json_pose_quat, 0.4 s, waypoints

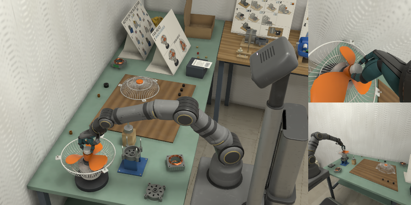R 636 70 184, -1 2 -100, 99 -17 -1, 15, tips 13 21 104, 14 60 105, 5 37 54. Base. Camera 58 1155 1297, 21 -78 -59, -97 -25 -1
{"arm": {"position": [0.636, 0.070, 0.184], "rotation": [0.010, -0.764, -0.645, -0.003], "gripper": 0.015, "thumb": [0.013, 0.021, 0.104], "index": [0.014, 0.060, 0.105], "middle": [0.005, 0.037, 0.054]}, "base": [0.000, 0.000, 0.000]}

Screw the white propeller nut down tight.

{"arm": {"position": [0.636, 0.070, 0.186], "rotation": [0.001, -0.959, -0.283, -0.001], "gripper": 0.002, "thumb": [0.014, 0.030, 0.102], "index": [0.014, 0.048, 0.103], "middle": [0.005, 0.037, 0.053]}}
